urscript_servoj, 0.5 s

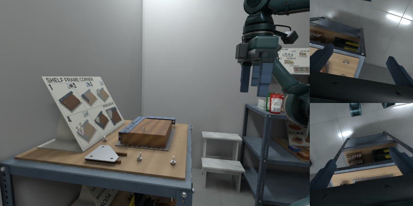R joints 152 33 -110 100 -37 99 -118, 327 -126 1116, 0 0 -100, 0 100 0, 110. L joints 147 30 -118 87 -43 98 -131, 412 155 1104, 1 0 -100, 0 100 0, 110. Torso joints 249. Base. Camera 591 647 1133, 14 -98 -15, -99 -15 2
servoj([2.6593, 0.5735, -1.9164, 1.7516, -0.6527, 1.7276, -2.0540]) # right
rq_move(0) # right
servoj([2.5727, 0.5151, -2.0649, 1.5231, -0.7476, 1.7143, -2.2934]) # left
rq_move(0) # left
set_torso([0.249])
set_base([0.000, 0.000, 0.0000])

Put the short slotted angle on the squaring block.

servoj([2.6596, 0.5732, -1.9162, 1.7513, -0.6518, 1.7281, -2.0533]) # right
set_base([0.122, -0.012, -0.0242])
